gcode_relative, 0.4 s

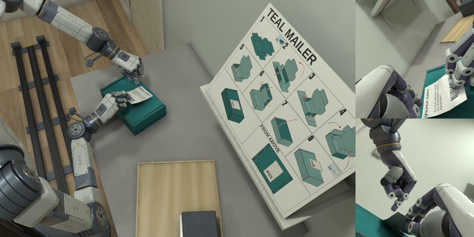R 525 34 110, 89 -1 -46, 46 0 89, 0, tips 15 42 124, 24 52 126, 6 53 125, -10 43 56, -22 41 51. L 607 65 116, 13 -30 -94, -37 87 -33, 0, tips 21 -44 80, 17 -48 125, 6 -43 74, -10 -40 66, -22 -39 60. Base. Camera 170 -659 1096, 37 41 -83, 74 -67 0

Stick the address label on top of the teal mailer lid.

T1 G91 G1 X-5.0 Y0.8 Z-12.9
T2 G91 G1 X-0.6 Y-26.0 Z-23.2 A-0.1 B0.1 C-0.7 S0.0
